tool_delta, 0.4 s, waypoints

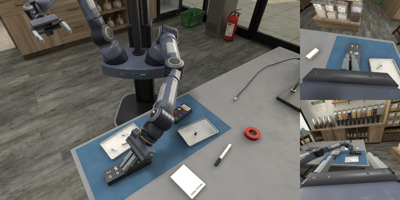R -412 323 773, 66 22 -72, -74 2 -67, 110. L -122 652 351, -64 61 -47, -59 0 81, 5. Camera 701, -3 68 73, 100 4 0

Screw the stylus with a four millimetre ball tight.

R500500500 L499499501501499499510
